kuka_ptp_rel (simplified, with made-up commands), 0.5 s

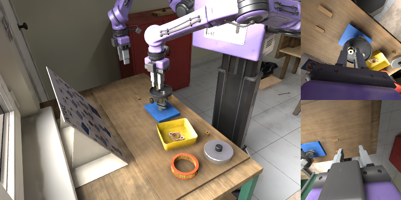R joints 166 44 -3 119 -37 -65 56, 418 -366 193, 0 0 -100, -27 -96 0, 50. L joints 111 -7 63 80 96 78 -119, 437 -115 148, 0 0 -100, -11 99 0, 23. Torso joints 761. Base. Camera 1010 465 606, -56 -62 -55, -71 70 -6

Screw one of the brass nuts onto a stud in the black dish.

R: PTP_REL {A1 0.04, A2 0.02, A3 -0.05, A4 0.04, A5 -0.04, A6 0.03, A7 -0.01}
L: PTP_REL {A1 1.27, A2 -0.80, A3 -1.35, A4 -0.12, A5 2.48, A6 -1.25, A7 62.36}
